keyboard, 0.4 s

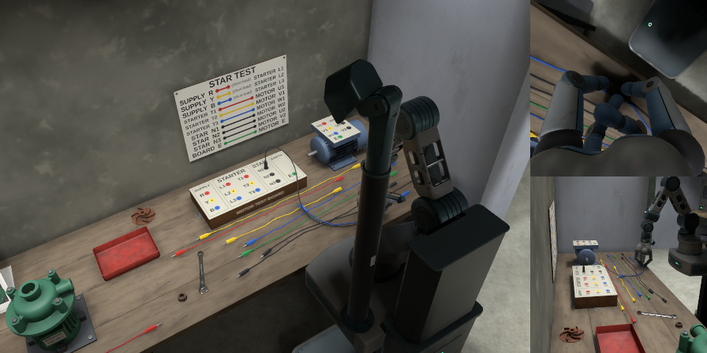R 302 1227 1117, 5 100 8, -95 7 -30, 0, tips 0 -34 157, 19 0 157, 0 -23 99, -3 0 150. Base. Camera 2006, -4 67 74, 100 7 0

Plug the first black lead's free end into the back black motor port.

> d18 r9 w8 k1 e1 l1 z2 thumb 0 -18 4 index -2 0 2 ring 2 0 -1
